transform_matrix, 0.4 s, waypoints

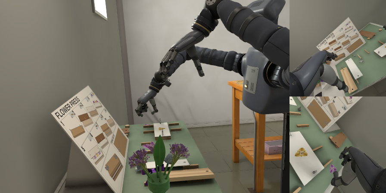R 599 -113 63, 0 0 -100, 91 42 0, 29, tips 16 16 107, 16 78 107, 6 44 74, -10 40 66, -22 39 59. L 456 301 321, 0 0 -100, -100 0 0, 96, tips 15 12 123, 21 -106 124, 4 -106 125, -13 -107 122, -28 -104 102. Base. Camera 546 1054 423, 5 -98 -21, -100 -3 -8
right matrix: -0.423 0.906 -0.004 0.599 0.906 0.423 0.002 -0.113 0.003 -0.002 -1.000 0.063; gripper: 0.029; thumb: 0.016 0.016 0.107; index: 0.016 0.078 0.107; middle: 0.006 0.044 0.074; ring: -0.010 0.040 0.066; little: -0.022 0.039 0.059
left matrix: 0.001 -1.000 0.001 0.456 -1.000 -0.001 0.000 0.301 0.000 -0.001 -1.000 0.321; gripper: 0.096; thumb: 0.015 0.012 0.123; index: 0.021 -0.106 0.124; middle: 0.004 -0.106 0.125; ring: -0.013 -0.107 0.122; little: -0.028 -0.104 0.102
base: 0.000 0.000 0.000

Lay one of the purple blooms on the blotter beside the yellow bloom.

right matrix: -0.447 0.895 0.004 0.606 0.895 0.447 -0.003 -0.125 -0.004 0.002 -1.000 0.041; middle: 0.006 0.044 0.073; little: -0.021 0.039 0.059
left matrix: 0.001 -1.000 0.002 0.456 -1.000 -0.001 0.000 0.301 0.000 -0.002 -1.000 0.321
